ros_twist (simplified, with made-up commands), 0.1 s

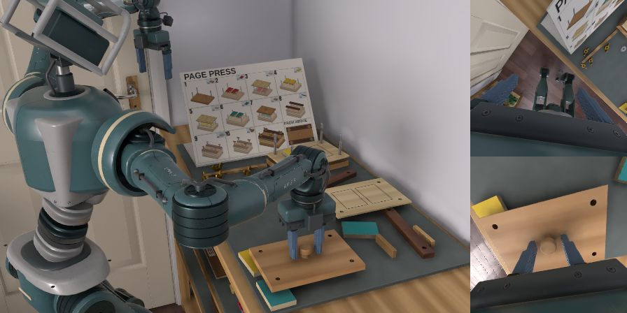R 246 -505 59, 0 0 -100, 87 -49 0, 46. L 389 150 310, 0 0 -100, 0 -100 0, 110. Base. Camera -485 -1026 708, 64 63 -43, 69 -72 -4

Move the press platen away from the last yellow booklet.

right_twist: {linear: {x: 0.001, y: 0.001, z: 0.000}, angular: {x: -0.06, y: 0.06, z: 0.00}}
right_gripper: {position: 0.020}
left_twist: {linear: {x: 0.000, y: 0.000, z: 0.000}, angular: {x: 0.00, y: 0.00, z: 0.00}}
left_gripper: {position: 0.110}
cmd_vel: {linear: {x: 0.000, y: 0.000}, angular: {z: 0.00}}
